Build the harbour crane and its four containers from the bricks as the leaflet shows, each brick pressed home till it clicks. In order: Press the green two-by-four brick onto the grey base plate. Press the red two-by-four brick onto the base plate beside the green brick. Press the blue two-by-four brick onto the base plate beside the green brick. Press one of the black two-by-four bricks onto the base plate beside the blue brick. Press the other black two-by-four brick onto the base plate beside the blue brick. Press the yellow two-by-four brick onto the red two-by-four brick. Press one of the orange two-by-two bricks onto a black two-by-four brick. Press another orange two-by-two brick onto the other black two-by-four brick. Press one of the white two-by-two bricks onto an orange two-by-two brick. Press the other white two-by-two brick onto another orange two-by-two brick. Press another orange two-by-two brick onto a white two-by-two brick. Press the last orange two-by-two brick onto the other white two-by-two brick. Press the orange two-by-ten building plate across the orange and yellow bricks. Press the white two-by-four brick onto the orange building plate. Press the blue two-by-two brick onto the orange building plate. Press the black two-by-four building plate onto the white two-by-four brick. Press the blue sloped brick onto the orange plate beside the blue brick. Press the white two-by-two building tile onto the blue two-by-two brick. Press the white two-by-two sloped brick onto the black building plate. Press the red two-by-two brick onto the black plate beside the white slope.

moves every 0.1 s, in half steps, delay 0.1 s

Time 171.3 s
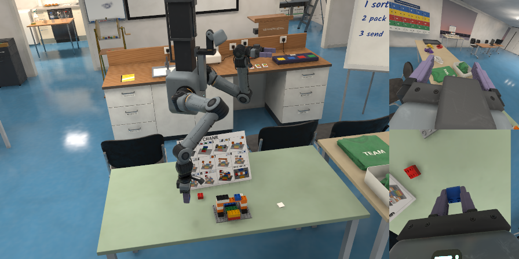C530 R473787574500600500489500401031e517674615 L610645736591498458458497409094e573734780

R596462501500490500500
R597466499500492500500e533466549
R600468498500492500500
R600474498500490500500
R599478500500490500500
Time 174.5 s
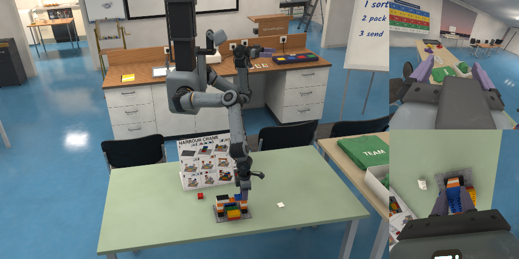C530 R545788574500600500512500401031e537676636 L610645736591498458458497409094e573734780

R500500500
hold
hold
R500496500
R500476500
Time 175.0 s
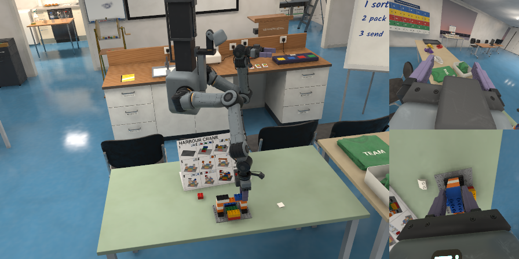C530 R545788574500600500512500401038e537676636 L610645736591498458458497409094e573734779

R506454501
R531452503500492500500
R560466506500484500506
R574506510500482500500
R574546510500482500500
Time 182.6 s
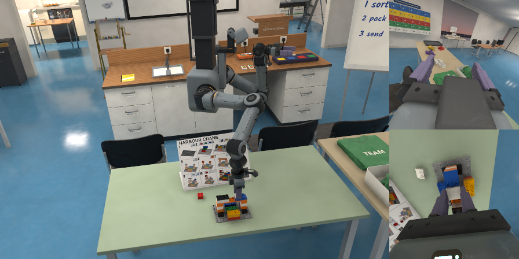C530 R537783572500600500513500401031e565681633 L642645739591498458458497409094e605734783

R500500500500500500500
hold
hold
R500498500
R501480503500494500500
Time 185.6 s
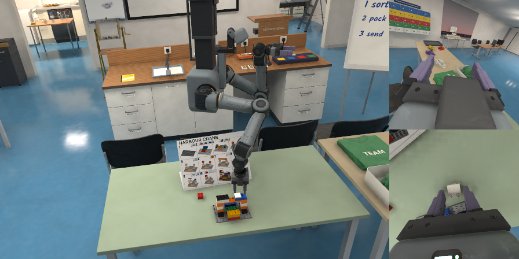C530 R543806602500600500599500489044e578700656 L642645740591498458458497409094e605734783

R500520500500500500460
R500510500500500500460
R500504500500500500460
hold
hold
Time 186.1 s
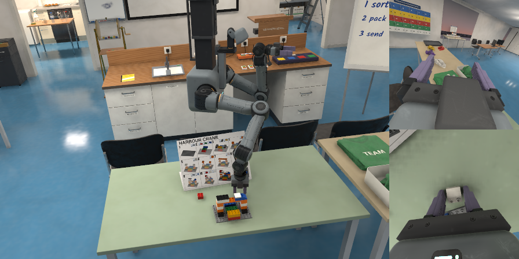C530 R543810602500600500599500489043e578703655 L642645740591498458458497409094e605734783

R500500500500500500463
hold
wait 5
R500476500
R498452499500502500500
R495434492500508500500
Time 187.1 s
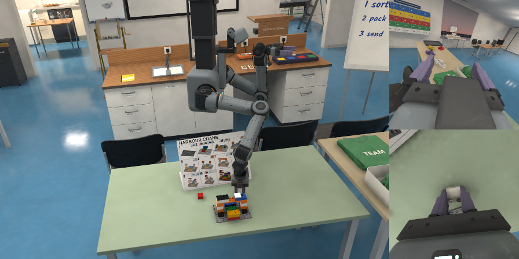C530 R543808602500600500599500489031e578702656 L642645740591498458458497409094e605734783

R491422485500518500500e497442489 Le500500500
R482418472502532501500
R473422460502546501500
R466430453500556500500
R462442448500564500500
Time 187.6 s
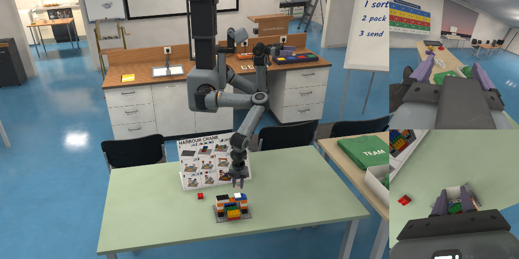C530 R539787596500600500594500465031e576687651 L642645740591498458458497410094e605734783

R461454445500566500500
R461464445500566500500e461462445
R461474445500566500500
R462482444500566500500
R466492448498560499500
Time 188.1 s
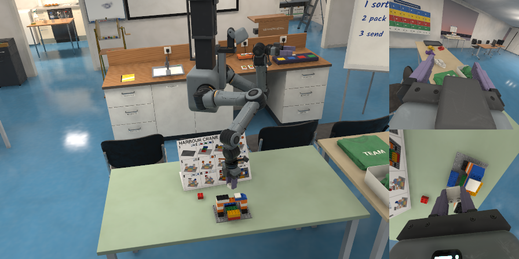C530 R529775581500600501555500416031e566676637 L642645740591498458458497410094e605734783

R470502458498552499500
R477514469500540500500
R487522480500524500500
R495516490499512502500
hold
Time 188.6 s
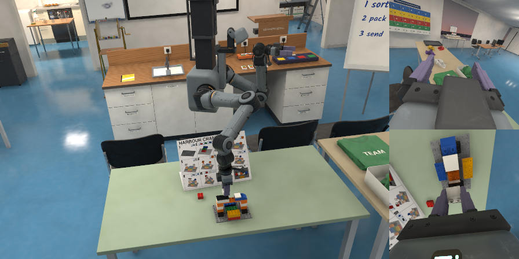C530 R521777571501600501514500401031e557675626 L642645740591498458458497410094e605734783

hold
hold
R500506500
R500512500501500498500
R500514500
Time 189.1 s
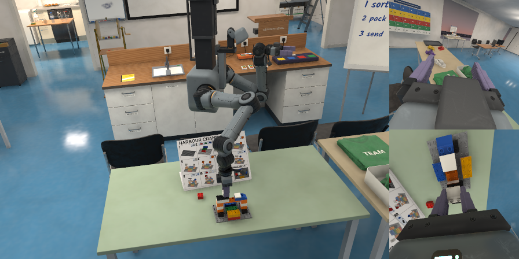C530 R521778570500600500512500401031e558676626 L642645740591498458458497409094e605734783

R498512499
R499512502
R501512503
R500514504
R499518506
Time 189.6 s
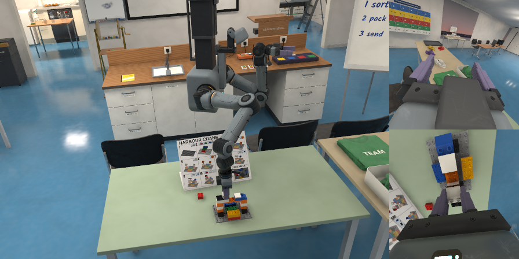C530 R521781570500600500512500401031e557678625 L642645740591498458458497409094e605734783

R499516506
hold
hold
R500508504500500500510
R500502500500500500507
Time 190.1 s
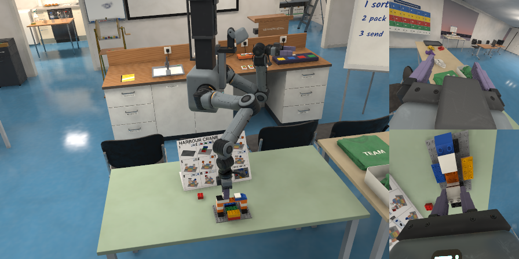C530 R521781570500600500512500401031e557678625 L642645739591498458458497409094e605734783

R500500500
hold
hold
R500496500
R500478500
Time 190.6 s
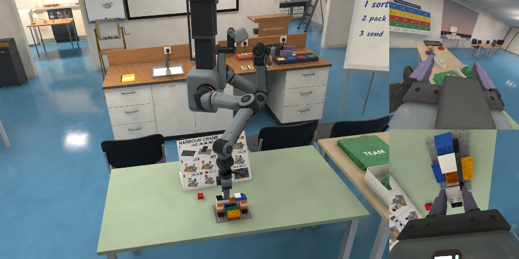C530 R521781570500600500512500401038e557678625 L642645740591498458458497409094e605734783

R496458502e499468509
R481452516
R461462537500502500506
R445486555
R435508563
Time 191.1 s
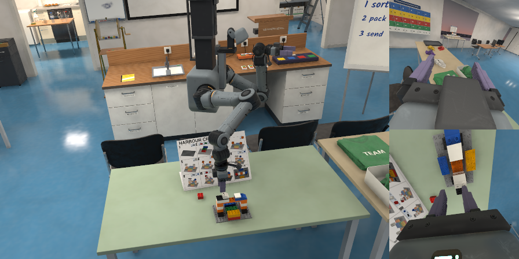C530 R515771576501600500511500401038e558672628 L642645740591498458458497409094e605734783

R432522564502502501500
R433530562
R436540562500502500500
R440548559500502500500
R444558552
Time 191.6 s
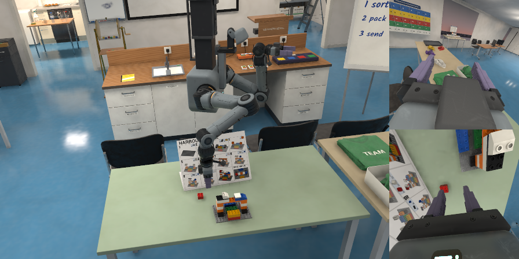C530 R497780593501600500510500400044e556677624 L642645740591498458458497409094e605734783

R453566546500502500500
R466570533e471538470
R477568521
R489556510
R498542503
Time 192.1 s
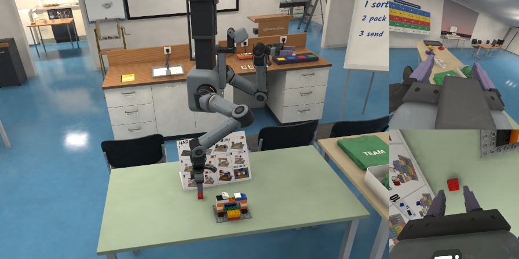C530 R487798603501600500509500400044e548689616 L642645740591498458458497410094e605734783

R502522501
hold
hold
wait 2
R500516500500502500500
R500532500500504500500
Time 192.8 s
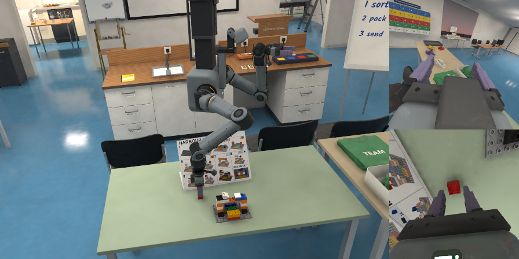C530 R487802603500600500509500400044e547692615 L642645740591498458458497409094e605734783

R500532500
R500524500500502500460
R500514500500500500460
R500506500500500500460
hold
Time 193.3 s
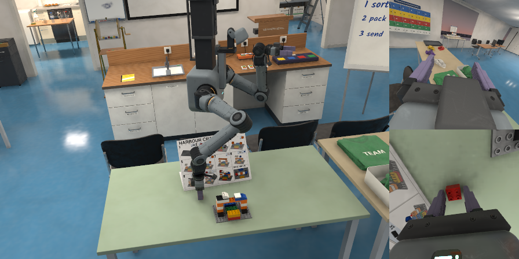C530 R487809603501600500507500400044e545696614 L642645740591498458458497409094e605734783

hold
R500500500
hold
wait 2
R500500500500500500467
hold
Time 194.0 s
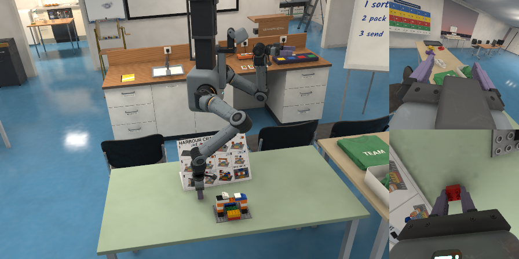C530 R487809603501600500507500400030e545696614 L642645740591498458458497409094e605734783

hold
R502478497
R506454490
R518438478500498500500
R527432467
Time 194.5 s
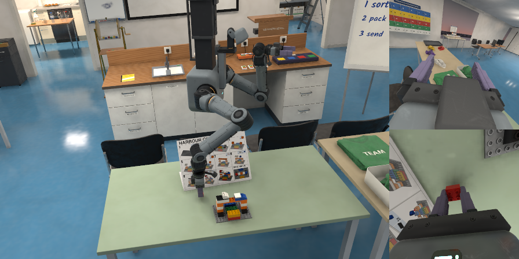C530 R488802602500600500507500400030e547693615 L642645740591498458458497409094e605734783

R535430456502498501500
R539430449
R542434444500498500500
R544438440500496500500
R548442438500496500500
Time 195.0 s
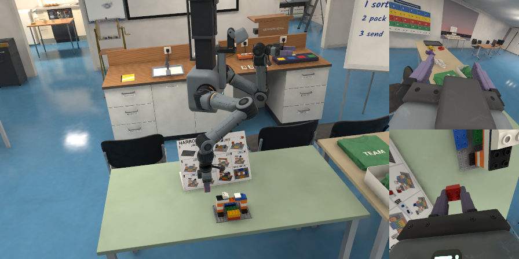C530 R498783588500600500509500400030e554681621 L642645740591498458458497409094e605734783

R549448436e500460512
R545458439500498500500
R542470444498496499500
R532492459
R520510475
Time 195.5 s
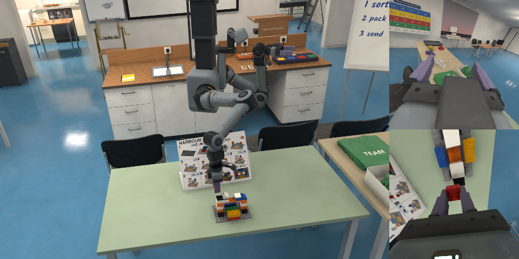C530 R511771572500600500512500401030e554672624 L642645740591498458458497409094e605734783

R508510486
hold
hold
hold
R499506502
R498512499503500499500
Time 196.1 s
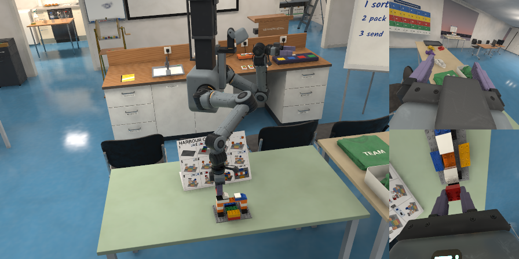C530 R512773569500600500512500401030e553673623 L642645740591498458458497409094e605734783

R498520499
R500524500
R502522501
R502516501
R500512500
